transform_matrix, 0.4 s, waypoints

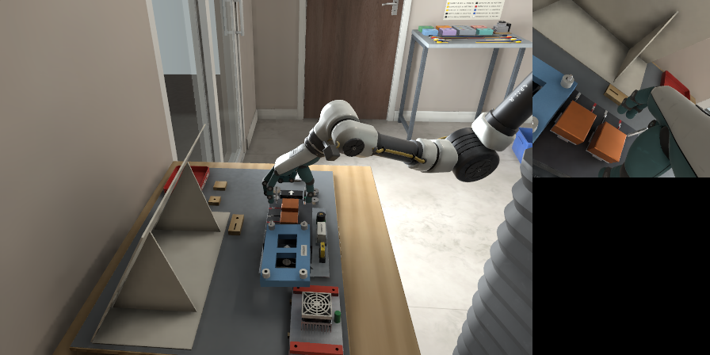R 512 -355 938, 0 0 -100, 96 -29 0, 75, tips 15 4 124, 24 93 125, 7 95 125, -10 40 66, -21 39 60. Base. Camera 703 396 1466, -15 -84 -52, -98 19 -2
matrix: 0.291 0.957 -0.003 0.512 0.957 -0.291 -0.002 -0.355 -0.003 -0.002 -1.000 0.938; gripper: 0.075; thumb: 0.015 0.004 0.124; index: 0.024 0.093 0.125; middle: 0.007 0.095 0.125; ring: -0.010 0.040 0.066; little: -0.021 0.039 0.060
base: 0.000 0.000 0.000

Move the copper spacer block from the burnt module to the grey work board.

matrix: 0.291 0.957 -0.002 0.512 0.957 -0.291 -0.003 -0.355 -0.003 -0.001 -1.000 0.915; gripper: 0.060; thumb: 0.015 0.010 0.124; index: 0.024 0.085 0.125; middle: 0.007 0.086 0.125; little: -0.021 0.039 0.059
